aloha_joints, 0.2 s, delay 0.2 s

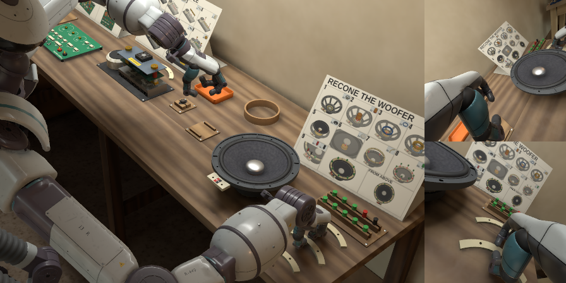R joints 83 54 -59 88 65 -54 10, 839 -341 0, -1 0 -100, 94 35 -1, 3, tips 24 40 133, 27 72 135, 9 54 82. L joints 132 56 -101 124 63 -70 67, 679 162 208, 0 0 -100, -99 12 0, 21, tips 24 -27 135, 26 -84 135, 8 -55 92. Torso joints 426. Base. Camera 215 -1285 1172, 26 75 -60, 95 -30 3
[2.310, 0.980, -1.760, 2.169, 1.103, -1.216, 1.175, 0.18, 0.024, -0.027, 0.135, 0.026, -0.084, 0.135, 0.008, -0.055, 0.092, 1.456, 0.948, -1.034, 1.541, 1.130, -0.950, 0.173, 0.02, 0.024, 0.040, 0.133, 0.027, 0.072, 0.135, 0.009, 0.054, 0.082, 0.426, 0.000, 0.000, 0.000]

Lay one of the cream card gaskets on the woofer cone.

[2.310, 0.980, -1.760, 2.169, 1.103, -1.216, 1.175, 0.14, 0.024, -0.032, 0.133, 0.026, -0.083, 0.135, 0.008, -0.054, 0.093, 1.456, 0.948, -1.034, 1.541, 1.130, -0.950, 0.173, 0.00, 0.024, 0.045, 0.131, 0.028, 0.067, 0.133, 0.009, 0.056, 0.078, 0.426, 0.000, 0.000, 0.000]
